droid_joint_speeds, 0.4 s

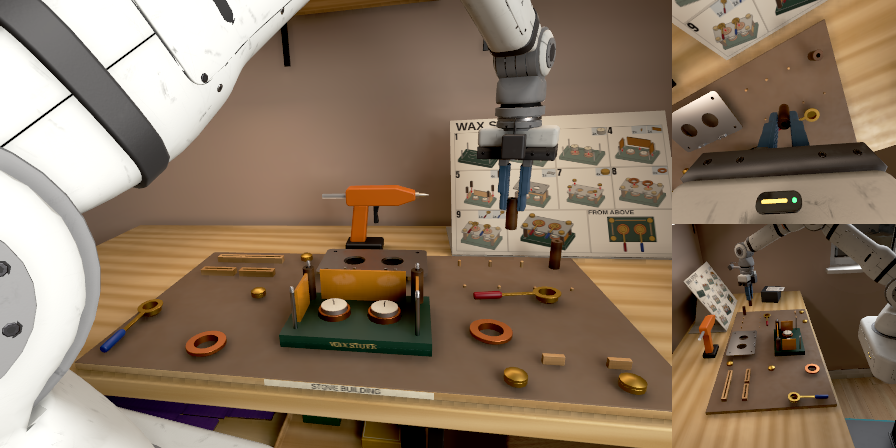R joints 23 49 68 0 63 -10, 682 -261 148, 0 0 -100, -22 -98 0, 16. Torso joints 587. Base. Camera -13 -204 329, 90 33 -30, 32 -94 -6

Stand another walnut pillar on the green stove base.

[-0.02, -0.57, 0.97, 0.00, -0.41, -0.29, 1.00, 0.000, 0.000, 0.000, 0.000]
